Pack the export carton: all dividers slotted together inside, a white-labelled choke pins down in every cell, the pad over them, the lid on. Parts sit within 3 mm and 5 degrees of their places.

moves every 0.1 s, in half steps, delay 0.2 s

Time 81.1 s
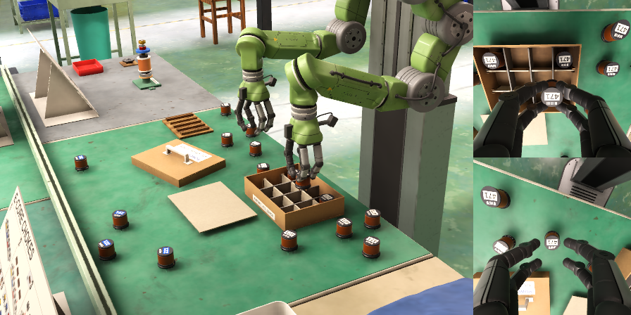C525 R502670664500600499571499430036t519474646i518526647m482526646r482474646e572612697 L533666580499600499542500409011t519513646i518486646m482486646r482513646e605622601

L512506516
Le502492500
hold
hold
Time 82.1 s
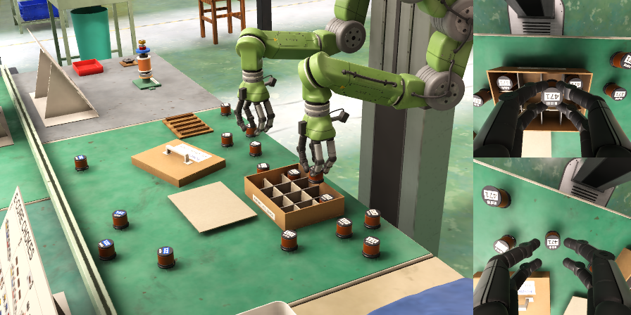C525 R502670664500600500571500430036t519474646i518526647m482526646r482474646e572611697 L540668589500600500544500410011t519513646i518486646m482486646r482513646e615621600

hold
R500520500500502500500i500499499e500518500 L500524500e500498500
R500542500 L500548500500502500500
R500552498i500499500 L500558502
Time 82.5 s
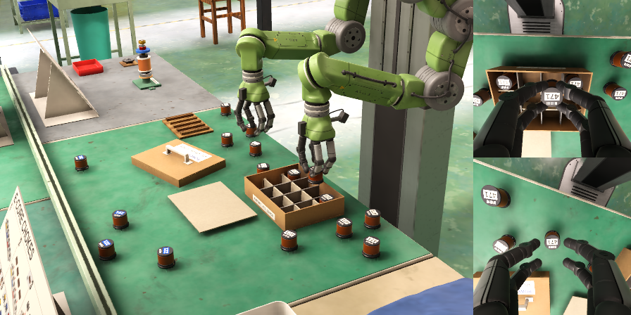C525 R502670664500600500571500430036t519474646i518526647m482526646r482474646e572612697 L540668588500600500544500410011t519513646i518486646m482486646r482513646e614621600

R498546500 L500550500
R498536500 L500538500
R500522500 L500524500
R502510500 L500510500
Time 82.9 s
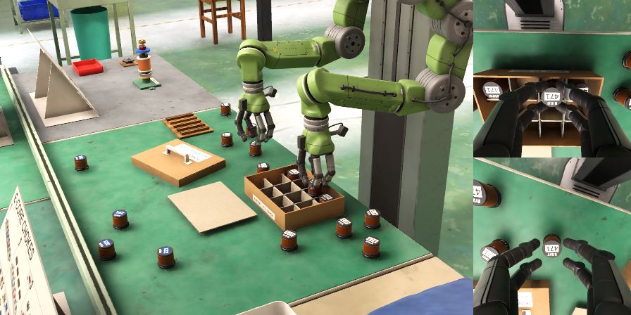C525 R502680664500600500571500429035t519474646i518526647m482526646r482474646e571616697 L540679588500600500543500410011t519513646i518486646m482486646r482513646e615623600

Lt499487494i501520492m501519492r501484494
L502504500
R498500500
L500500500500500500500
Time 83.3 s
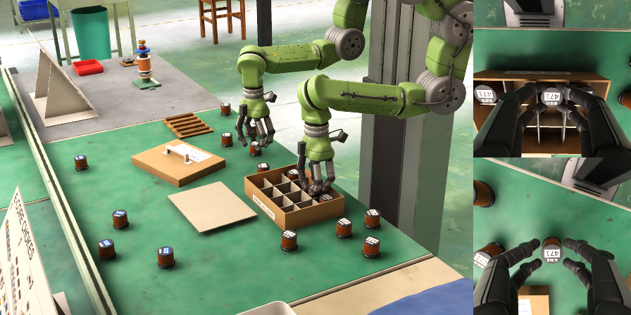C525 R502683664500600500571500429035t519474646i518525647m482526646r482474646e571617697 L540681588499600500543500410011t519513646i518486646m482486646r482513646e616624600

hold
hold
hold
L500500500i501520491m501519492r501484494
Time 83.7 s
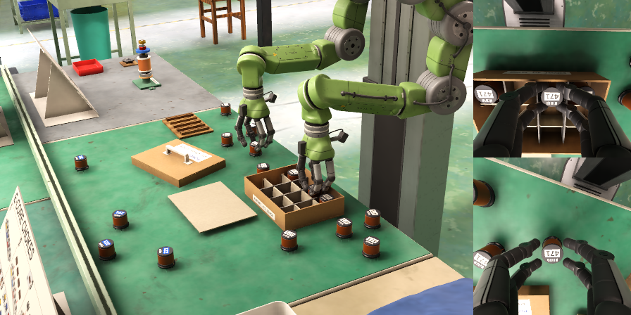C525 R502683664500600500571500429035t519474646i518525647m482526646r482474646e571617697 L540681588499600500543500410011t519513646i518486647m482486646r482513646e616624600

hold
Li501520491m501519492r501484494
Li501520491m501519492r501484494
Ri500499500 Li501519491m501518492r501485494
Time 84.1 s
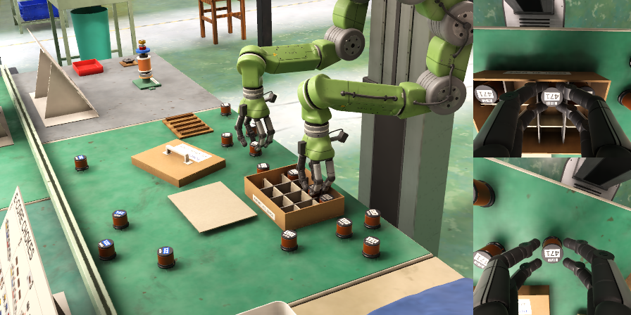C525 R502683664500600500571500429035t519474646i518525647m482526646r482474646e571617697 L540681588499600500543500410011t519513646i518486647m482486646r482514646e616624600

Rt500506500i500494500m500495500r500505500 Lt500494497i501509496m501509496r501493497
R498500500t500511500i500488500m500489500r500511500 Lt500501500i500500501m500500501r500500501
R499500498t500512500i500488500 Li500499500m500499500r500501500
Rt500507500i500494500m500490500r500510500 Lt500501500i500499500m500499500r500502500
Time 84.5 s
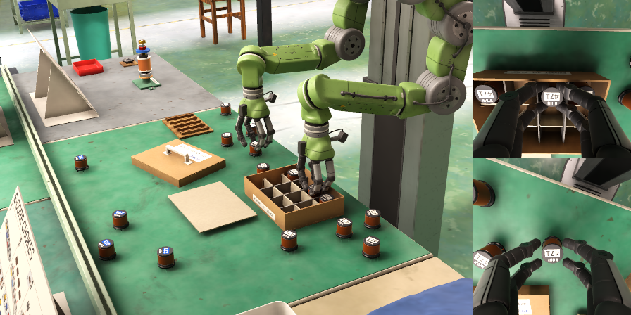C525 R502683664500600500571500429030t519477646i518523647m482524646r482476646e571617697 L540681588499600500543500410012t519514646i518486647m482486646r482514646e616624600

R500492500t500499500i500500499m500496500r500504500e500506500 L500488500t500502500i500498499m500498499r500502499
R500478500t500502499i500496498m500499499r500501499e500508500 L500470500t500503499i500497499m500497499r500503499
R500454500t500508497i500488495m500492496r500508496e500502500 L492452490500514498500t499505500i500495500m500495500r500504500e498496500
R500432500t500512496i500483494m500487495r500513495 L478440472500538498500i500496500m500497500
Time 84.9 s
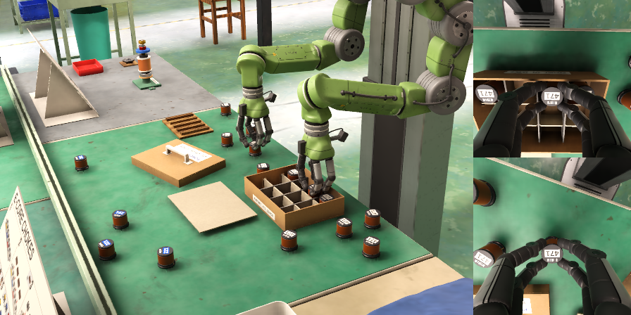C525 R502682664500600500571500429017t519483647i518517647m482516647r482484647e571618697 L540680588499600500543500410017t519516647i518483647m482484646r482517646e616624600

R512430478500502500500m500487495r500514495 L459448450500558498500i500498500
R530442442500508500500t500512495i500483493m500486494r500515494 L447474435500570500500
R544462410500514500500t500513495i500481493m500485494r500517493 L442494427498574500500
R553484392500516498500t500514494i500480491m500484493r500517492 L442500429498576500500
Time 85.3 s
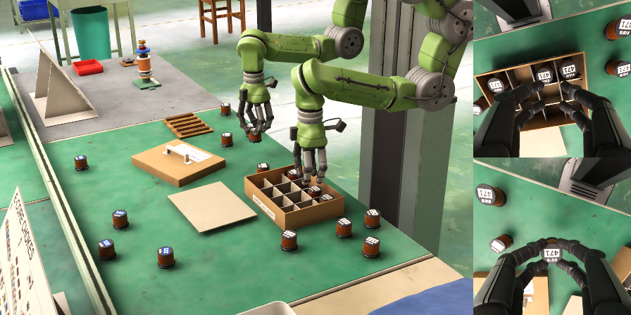C525 R503669661499600500570500428012t519486646i518514646m482514645r482486646e571616698 L534670581500600500516500401025t518520647i518480647m482480646r482520646e609622601

R557496384499518498500 L445500432498576500500
R560500381499520498500t499513494 L449500435500576502500
R559500383498520500500 L451498436500576502500
R559500383498520500500 L452498436500576502500
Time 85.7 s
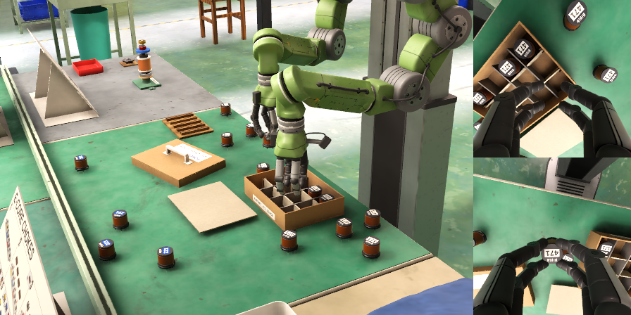C525 R514666639499600500561501421011t519487646i518514646m482513645r482486645e558619702 L523670567501600500463501407025t518520647i518480646m482480646r482520646e593621598

R559500383499518498500 L467498429498576501500
R560500381499516498500 L485498422498576501500
R554504396498514500500 L504498412498576501500e475474471
R544510418498510500500 L516496407500576502500
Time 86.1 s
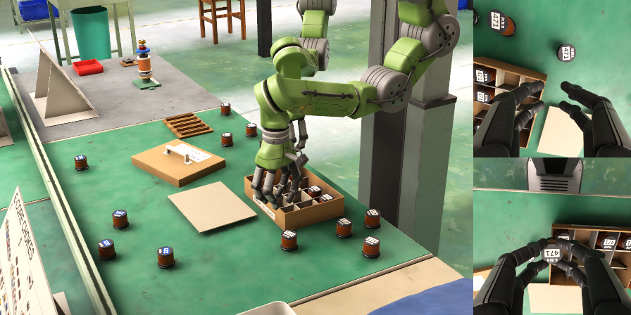C525 R526666615500600501550501413011t519487646i518514646m482513645r482487645e547623689 L514670552500600500420501440025t518520647i518480646m482480646r482520646e581618591

R528512449496506499500 L521496412500566502500
L519498424498552500500
R503500497 L513496450498532500500
L505496479498514500500
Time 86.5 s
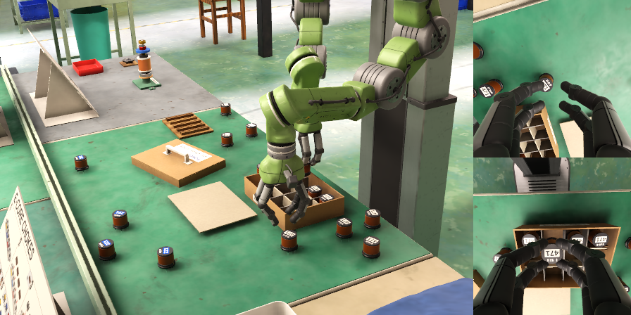C525 R534668600500600501544501410011t519487646i518514646m482514645r482487645e544625674 L517670534500600501401500485025t518520647i518480646m482480646r482520646e576613585

hold
hold
hold
hold
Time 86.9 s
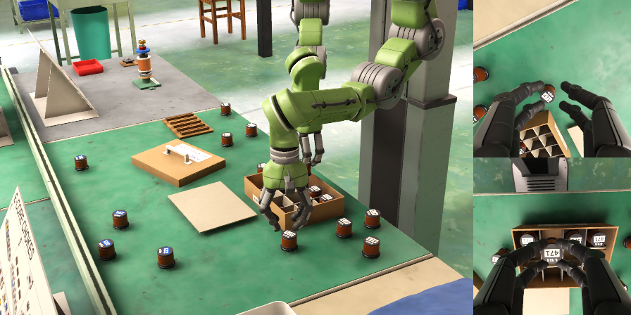C525 R534668600500600500544500410011t519487646i518514646m482513645r482487645e544625674 L518669529500600501400500495025t518520647i518480646m482480646r482520646e574612581

hold
L503498505
hold
hold
hold
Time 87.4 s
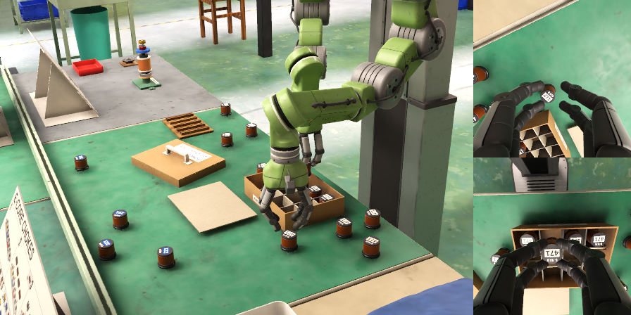C525 R534668600500600500544500410011t519487646i518514646m482513645r482487645e544625674 L518669529500600500400500495025t518520647i518480646m482480646r482520646e574612582

R501524504
R503548505500502500500 L500498502
R503556505
R501550502
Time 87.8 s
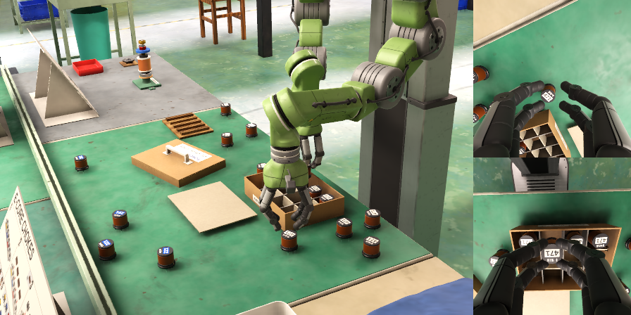C525 R534672600500600500544500410011t519487646i518514646m482513645r482487645e544626675 L518669529500600500400500495025t518520647i518480646m482480646r482520646e574612582

R501538502500500500500
R501524502
R500510502
Ri501481492m501484493r501517493
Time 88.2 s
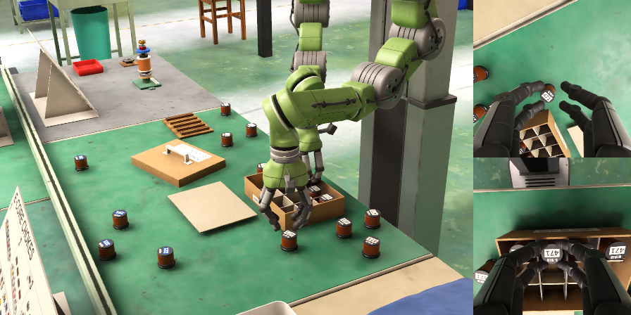C525 R534681600500600500543500410011t519487646i518514646m482513645r482487645e544629676 L518669529500600500400500495025t518520647i518480646m482480646r482520646e574612582

hold
hold
R500498502
hold
hold
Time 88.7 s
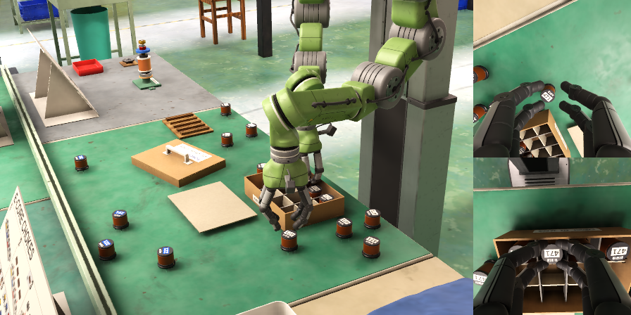C525 R534682600500600500543500410011t519487646i518513646m482513645r482486645e544630676 L518669529500600500400500495025t518520647i518480646m482480646r482520646e574612582

R502500500
R501498502
hold
hold
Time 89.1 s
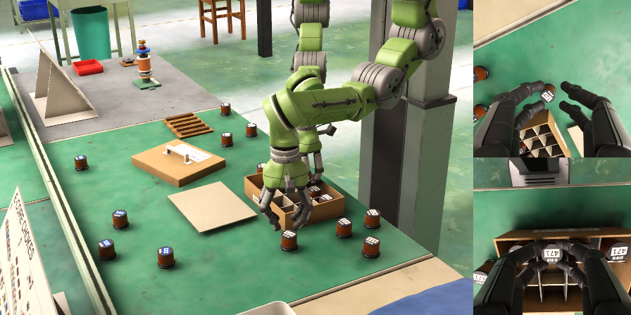C525 R534682600500600500543500410011t519487646i518513646m482513645r482486645e544630676 L518669529500600500400500495025t518520647i518480646m482480646r482520646e574612582

hold
hold
Rt499507498i501490497m501492497r501509497 Lt500506500i500494500m500494500r500506500
Rt500501500i500499500m500499500r500501500 Lt500509500i500491500m500490500r500509500
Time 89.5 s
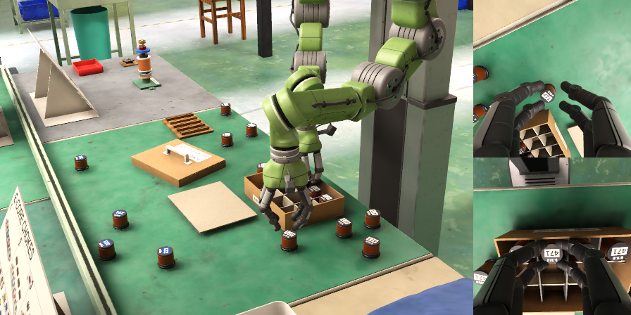C525 R534681600500600500543500410011t519487646i518514646m482513645r482486645e544630676 L518669529500600500400500495025t518520647i518480646m482480646r482520646e574612582

Rt500499500i500501500m500501500r500499500
Rt500499500i500501500m500501500r500499500
Rt500498499i500502499m500502499r500498499
Rt500497500i500502500m500503500r500498500 Lr500501500
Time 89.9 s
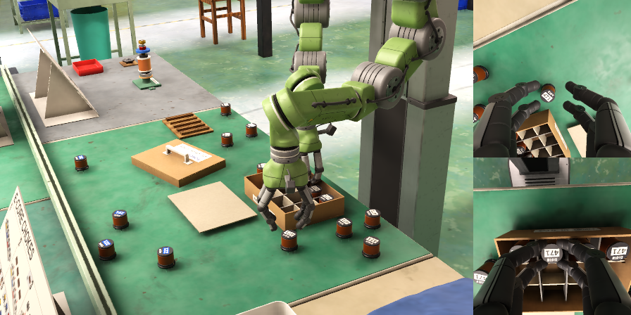C525 R534681600500600500543500410014t519485647i518515647m482515646r482485646e544629676 L518669529500600500400500495041t518529647i518472647m482472646r482528646e574612582

Ri500503500m500503500r500497500
Rt500498500i500502500r500498500
R501488502m500501500
R501468502m500499500
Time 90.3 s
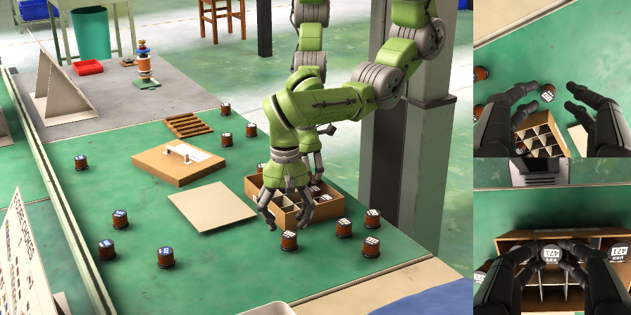C525 R534681600500600500543500410019t519482646i518518647m482518646r482482646e544630676 L518669529500600500400500495042t518529647i518471647m482470646r482529646e574612582

R487450511m500499500r500500499 L503502519485500500500
R460442529500502500500i500501500m500500501r500501500 L506504549459500498500
R427452549t499499500m500501500r500500501 L510506573441500497500
R405476564500504500500i500501500m500502501r500499501 L511504579438500499500
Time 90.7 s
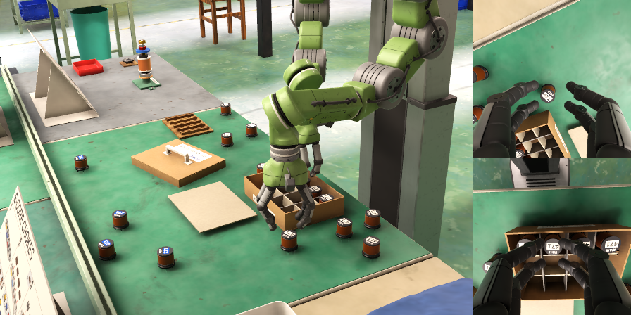C525 R532674601500600500543500410021t519481646i518518646m482518646r482481646e544628676 L518670531501600493400500494042t518529647i518471647m482470646r482529646e575613583

R393496571i500501500 L507504560452500500500
R387502570502504500500 L503502528475502500500
R387502568501504502500m500501500
R386502568501504502500
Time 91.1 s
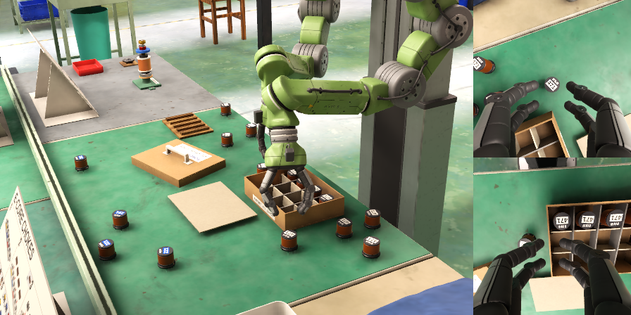C525 R512670614501600499541499409023t518480646i518519646m482519647r482481646e544626681 L520670544502590457400499495042t518529647i518471647m482470646r482529646e590618596

R387504570501504502500
R386502572501506502500
R388502572501506502500
R388502574501506502500
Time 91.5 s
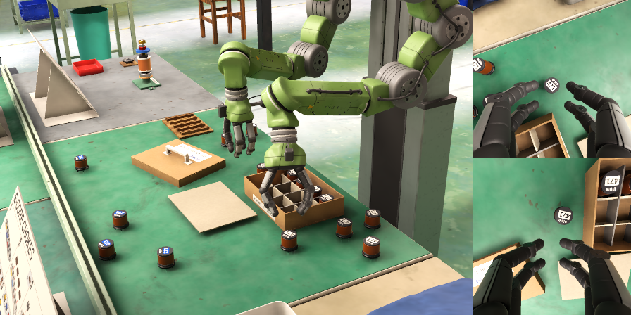C525 R489670628501600499538499408023t518480646i518520646m482520647r482480646e543625681 L520671543502590456400500495042t518529647i518471647m482470646r482529646e591618597

R396502576501504502500
R408500584501504502500
R439500600501506502500
R482500619501506502500e516492525 Le500502500
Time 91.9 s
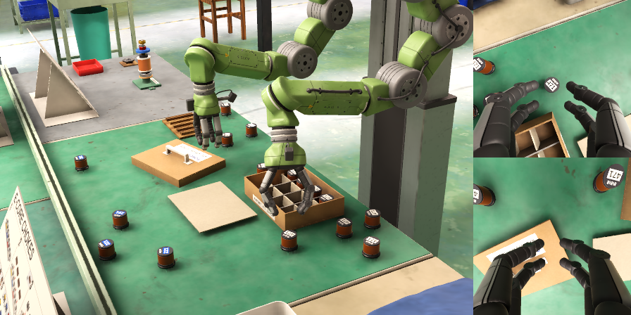C525 R467671643501600499535499406023t518480646i518520646m482520646r482480646e534624678 L520670543502590457400500495042t518529647i518471647m482470646r482529646e591618597

R512500629501506502500
R524500632
R524500632502504500500
R522500632504506501500
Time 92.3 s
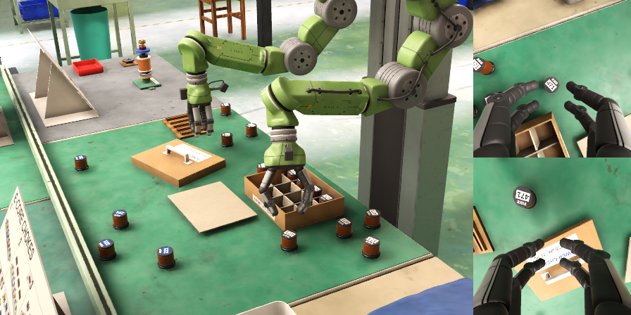C525 R463670667500600499531499405023t518480646i518520646m482520646r482480646e536622682 L520670543502590457400500495042t518529647i518471647m482470646r482529646e591618597

R522502632504506499500
R522500630502504499500
R524500632502504500500
R524500632502504501500
